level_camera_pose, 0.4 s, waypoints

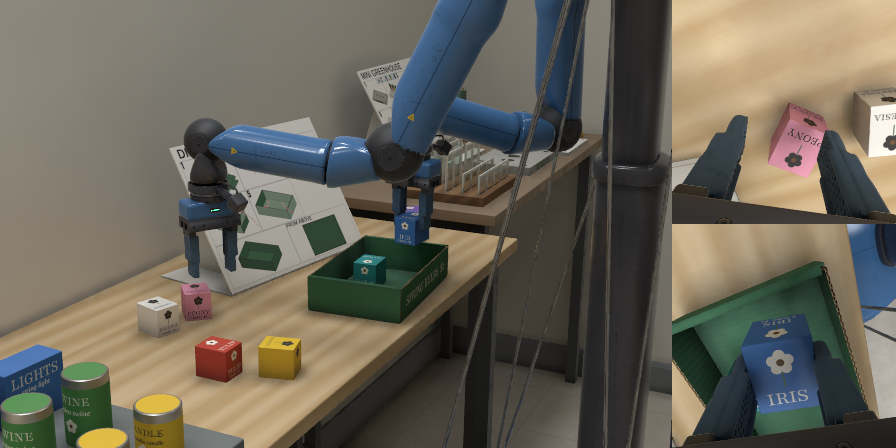R 145 531 1877, -1 100 1, 83 1 -56, 45. L -217 557 1680, 1 100 0, -87 1 -49, 58. Base. Camera 653, 0 27 96, 100 0 0
R536633719499600501583501444045 L446639670501600500413501451058 B500500500

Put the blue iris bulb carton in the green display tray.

R532633706499600500592501461037 L423640656501600500431500428058
